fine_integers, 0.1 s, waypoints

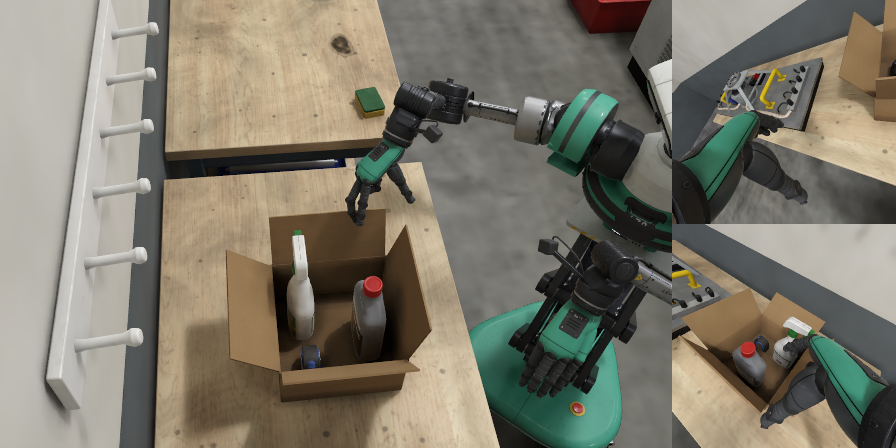R 496 -415 317, 12 37 -92, 88 -47 -7, 96, tips 15 -12 123, 24 105 124, 6 106 125, -10 40 66, -22 39 59. L 582 -11 297, 0 0 -100, -100 0 0, 96, tips 15 12 123, 21 -106 124, 4 -106 125, -13 -107 122, -28 -104 102. Camera 1262 8 1376, -50 -35 -79, -61 79 4
49603,-41517,31739,-24474,-14525,-4310,9600,1504,-1228,12299,2368,10538,12435,605,10630,12534,-1017,3976,6650,-2172,3871,5938,58175,-1096,29698,-22215,22204,5,9600,1511,1198,12309,2107,-10567,12423,400,-10621,12529,-1251,-10688,12155,-2813,-10439,10221

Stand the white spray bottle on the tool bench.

51957,-42236,32096,-24819,-14183,-4399,9600,1492,-1200,12307,2375,10542,12433,543,10631,12533,-1037,3989,6697,-2148,3871,5921,58150,-1051,29678,-22223,22198,12,9600,1511,1198,12309,2107,-10567,12423,400,-10621,12529,-1251,-10688,12155,-2813,-10439,10221
